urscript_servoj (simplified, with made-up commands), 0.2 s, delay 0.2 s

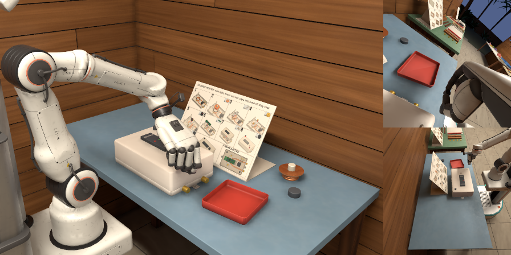R joints -3 -19 134 -64 87 85, 389 -116 128, 1 0 -100, -4 -100 0, 4, tips 24 47 154, 26 81 156, 9 64 89, -14 60 80, -31 60 72. Torso joints 441. Base. Camera -384 -929 787, 64 65 -41, 72 -70 2
servoj([-0.0558, -0.3241, 2.3371, -1.1157, 1.5131, 1.4842])
rq_move(248)
set_thumb([0.024, 0.047, 0.154])
set_index([0.026, 0.081, 0.156])
set_middle([0.009, 0.064, 0.089])
set_ring([-0.014, 0.060, 0.080])
set_little([-0.031, 0.060, 0.072])
set_torso([0.441])
set_base([0.000, 0.000, 0.0000])

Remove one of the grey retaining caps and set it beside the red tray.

servoj([0.0834, -0.1409, 2.3836, -1.1399, 1.4038, 1.7780])
rq_move(255)
set_thumb([0.028, 0.075, 0.139])
set_index([0.032, 0.054, 0.139])
set_ring([-0.015, 0.060, 0.080])
